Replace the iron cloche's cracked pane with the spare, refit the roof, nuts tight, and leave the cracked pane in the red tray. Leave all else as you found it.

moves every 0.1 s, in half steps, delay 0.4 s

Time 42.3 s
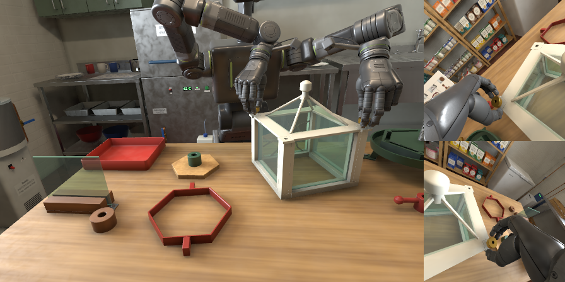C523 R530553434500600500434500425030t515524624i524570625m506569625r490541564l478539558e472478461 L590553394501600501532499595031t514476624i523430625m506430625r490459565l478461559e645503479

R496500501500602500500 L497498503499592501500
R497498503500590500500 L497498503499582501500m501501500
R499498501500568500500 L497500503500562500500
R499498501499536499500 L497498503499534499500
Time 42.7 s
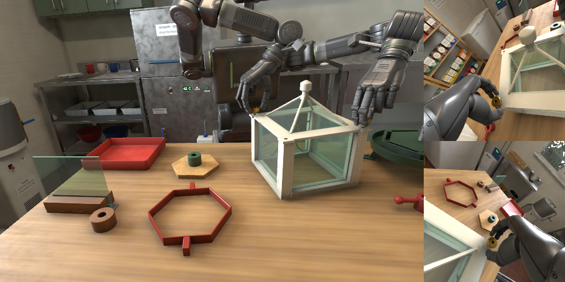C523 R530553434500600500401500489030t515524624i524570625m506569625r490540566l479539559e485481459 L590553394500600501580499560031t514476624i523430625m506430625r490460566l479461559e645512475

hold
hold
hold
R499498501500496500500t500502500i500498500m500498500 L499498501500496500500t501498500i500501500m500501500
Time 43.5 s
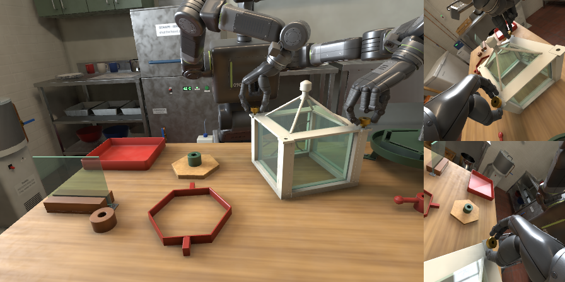C523 R530553434500600499416500554030t515524624i524570625m506569625r490540566l479539559e488485457 L590553394500600500600500503031t514476624i523430625m507431625r490460566l479461559e633517465

R497498503500456500500t500503499i499498499m500499499 L497496503500462500500i500504500m500504500
R497498503500430500500t500509497i499496498m500497498r500501498l500500498e498484510 L500496503500438497500t500498499i501500500m499500500
R499498501500408500500t501515496i499494498m500495498r500500497 L500496503499418499500t501490498i500501499m499501499r500500499l500500499
R499498501500398500500t500515496m500495498r500500497l501500497 L500496503500410500500t502485497i499504499m499504498r500500497l500500497
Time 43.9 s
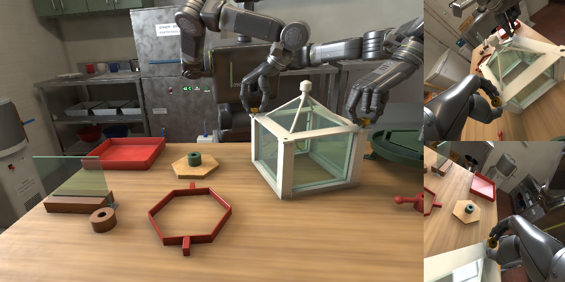C523 R530553434500600500413500549022t515527624i524565625m506565625r490540566l479539559e488485457 L590554394500600500600500508023t515472624i523434625m507434625r490460566l479461559e634517466

R497496503500394500500i499493498m500494498r500500497e460478513 L497496503499410501500t502484496i498508498m500507497e530460541
R496498501500392500500t500514496i498492498m499493498r500500497l501501498 L496496501500410500500t502487496r500500497
R496498501500394500500r500500497l500500498 L496496501500410500500t502486496i499509497m500508497r500500497l501499498
R497498503500394500500i499492498r500500497l500500498 L496496501500408500500l501499498
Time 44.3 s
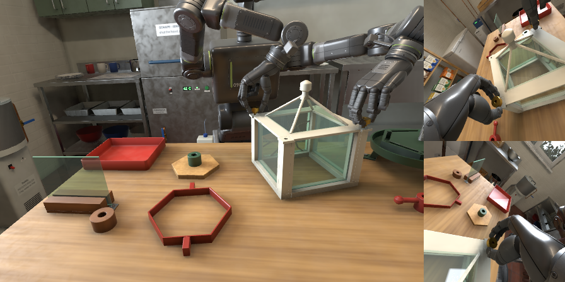C523 R530553434500600500400500507020t516529624i524564625m506564625r490540564l479539558e487482459 L590554394501600500589499545022t515472624i524435625m506435625r490460566l479461559e643513473

R497498503500394500500e415500508 L496496501500406500500r500500497l501499498e470446498
R497498503500396500500r500501497l500501498 L496498501500402500500l500500498
R497498503500396500500 L497496503500396500500t503485496r500499497l500500498
R497498503501400499500e396534506 L499496501500394500500e428456463
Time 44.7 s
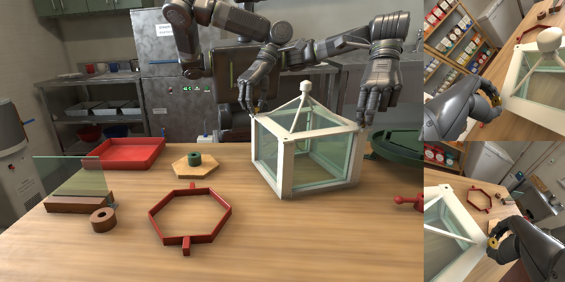C523 R530553434500600500421500438019t516529624i523564625m506563625r490540561l479540555e477479461 L590554394500600501547499588019t515470624i524436625m506436625r490460562l479460556e646505479

R499498501501406499500t499514496r499501499l500501498 L497496500499396499500r500499498l500499498
R499498501500408497500 L497496500500394497500
R499498501499410499500 L499498501501390499500e401492447
R499498501500410500500r500501499 L499498501501388499500t504484495i498507498m500506498r500499499
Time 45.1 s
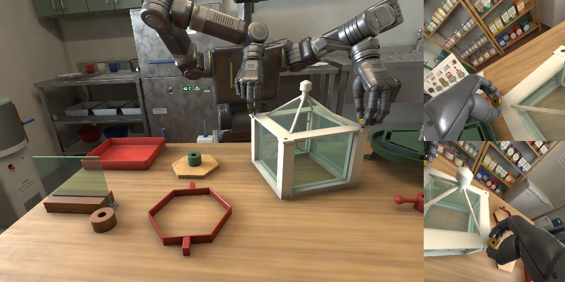C523 R530553434499600500482500402019t516530624i524564625m506563625r490541558l479540553e459481462 L590553394500600500483499599019t514470624i524436625m506436625r490460559l479460553e639495477

R499498501500414500500e446548507 L497498503500390500500
R499498501501422499500 L497498503500400500500
R499498501501436499500 L497498503503416500500r499499499
R499498501501462499500 L498498504503448500500
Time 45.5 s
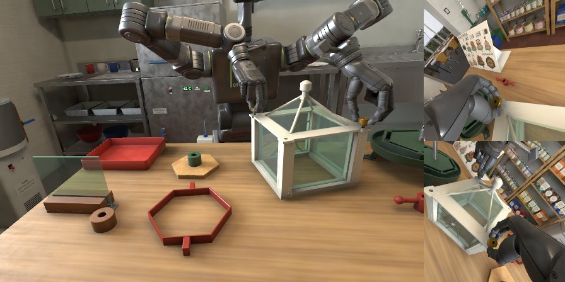C523 R530553434500600499545500410019t515530624i524564625m506564625r490541557l478541551e441489464 L590553394500600500422500563019t514471624i524437625m506437625r490459557l478459551e622490469

R500498500501484499500
L498498504
L498498504501498501500
hold
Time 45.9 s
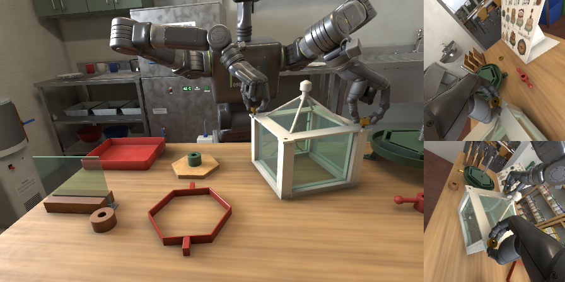C523 R529553434500600499584499446019t515530624i524564625m506564625r490542556l478541551e432498464 L590553394501600499400501501019t514470624i523436625m506436625r490458556l478459551e606494460

hold
R499498501501502501500t500507499i499496499m500496499 L499498501500504500500t502493499i499505499m500504499
R500498503501508501500t499500500i500499500m500500501 L499498501500510500500t499500500i500501500m500501500e500494503
R500498503500520500500t500499500i500501500m500501500 L500498503500526500500t500501500i500499500m500499500e514486509
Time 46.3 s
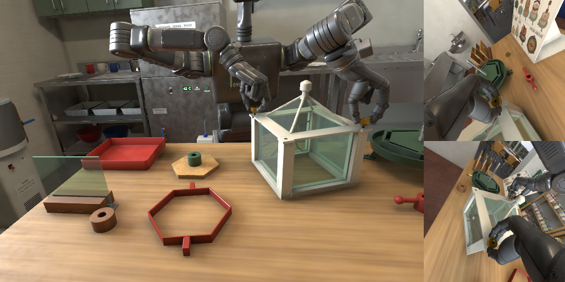C523 R529553434501600499588499452019t515530624i524564625m506564625r490542556l478541551e431500464 L590553394501600500400501491019t515470624i524436625m506436625r490457556l478458551e604495459

R500498503500534500500t500499500i500502500m500502500 L500498503501544501500t500501500i500499500m500498500
R500498503500556500500t500498499i500502499m500502499 L501498501501572501500t500502500i500498500m500498500
R500498503500576500500t500497500i500503500m500503500e541446503 L501498501499596501500t500503500i500498500m500497500e578476540
R501498504500588500500i500504500m500503500 L503498503499608501500i500497499m500497499
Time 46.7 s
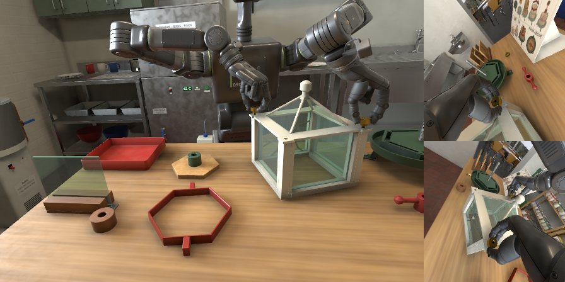C523 R529553434500600500587500450020t515529624i524564626m506564626r490542556l478541551e432500464 L590553394501600500400501493020t515471624i524435626m506436625r490457556l478458551e604495460

R503496503500592500500 L503496503499610501500t500502500i500499500e593494550
R503498503500592500500t501498500m500502500r500498503l501498502 L501498501500608500500t500502500i500499500m500499500r500501502l500501502
R501500501500594500500i499500500r500498506l500498505e595452491 L501498501500606500500r501503503l500501504
R501500501501598501500r500500505 L501498501500604500500r500502506l500501503
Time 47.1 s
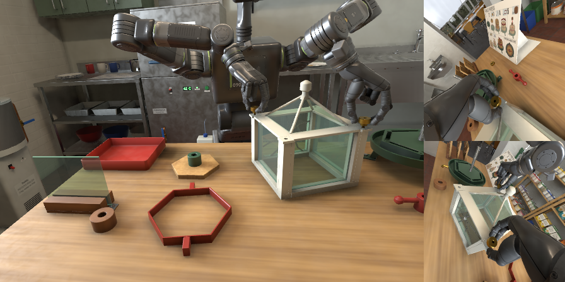C523 R529553434500600500570500428024t514527624i525567625m506566626r490542556l478541551e436493465 L590553394500600501404500529025t515472624i524433626m506433626r490457556l478458551e615491465

R501496501501600501500m501500500r500500503 L501498501499602501500r500501504l501501505e571542535
R500498503500602500500r500500502l501500502 L501498501500598503500r500500503
R500498503500602500500r500500502 L501496501500594503500r500500502l501501504
R499500501500606500500r500500502l501500502e589498493 L500498500500592500500r500500502l500500502
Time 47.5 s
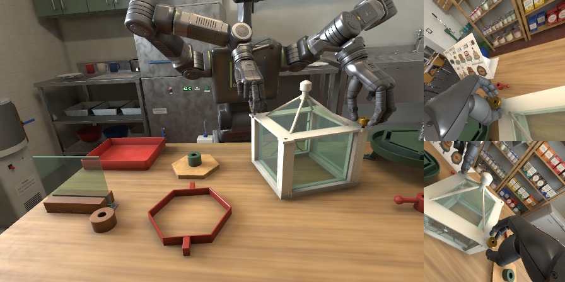C523 R529553434501600500507500400031t515524624i524570626m506570626r490540559l479540553e451483463 L590553394501600501458500591030t515475624i524431625m506430625r490459558l478459553e633492474

R499498501500606500500r500500502l500500502 L500498500499590501500r500500502
R499498501500606500500r500500502 L499498501500588500500r500500502
R497498503500608500500r500500502l500500502e558520489 L499498501500590500500r500500502l501500501e484544468
R499498501500608500500 L496498501500594500500
